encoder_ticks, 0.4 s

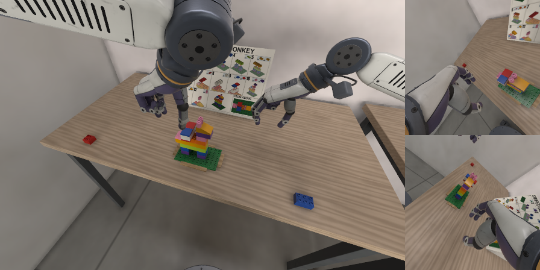R joints 100 64 -89 106 115 -66 -30, 500 -221 920, 0 0 -100, 34 94 0, 51, tips 15 14 124, 24 79 125, 6 79 125, -10 40 66, -21 39 60. L joints 139 16 -106 114 107 -100 133, 420 60 1011, 0 1 -100, -68 -73 0, 56, tips 15 -11 124, 24 -82 125, 6 -82 125, -10 -40 66, -22 -39 60. Torso joints 533. Base. Head -2 46. Camera 131 -3 1246, 70 -2 -71, -3 -100 0
3189,2780,1040,3256,3359,1293,1708,51,15,14,124,24,79,125,6,79,125,-10,40,66,-21,39,60,3624,2234,847,3343,3262,909,3557,56,15,-11,124,24,-82,125,6,-82,125,-10,-40,66,-22,-39,60,533,0,0,2048,2026,2567

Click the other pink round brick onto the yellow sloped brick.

done
